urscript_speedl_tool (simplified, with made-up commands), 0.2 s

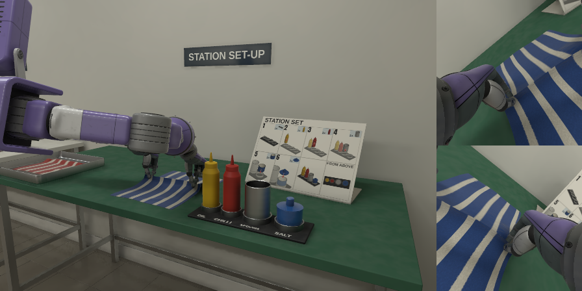R -87 367 1112, 0 100 0, 49 0 87, 0, tips 15 39 123, 17 54 124, 7 45 63, -10 43 56. L -276 366 1218, 0 100 0, -49 0 -87, 0, tips 16 -39 123, 16 -54 124, 7 -45 63, -11 -43 56. Base. Camera 402, 0 19 98, 100 0 0

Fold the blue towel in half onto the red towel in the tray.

right: speedl(in_tool([0.003, -0.001, -0.078, 0.00, 0.00, 0.00]), a=5)
right: rq_move(255)
right: set_thumb([0.000, 0.000, 0.000])
right: set_index([0.000, 0.000, 0.000])
right: set_middle([0.000, 0.000, 0.000])
right: set_ring([0.000, 0.000, 0.000])
left: speedl(in_tool([0.003, -0.002, -0.080, 0.00, 0.00, 0.00]), a=5)
left: rq_move(255)
left: set_thumb([0.000, 0.000, 0.000])
left: set_index([0.000, 0.000, 0.000])
left: set_middle([0.000, 0.000, 0.000])
left: set_ring([0.000, 0.000, 0.000])
set_base([0.000, 0.000, 0.00])
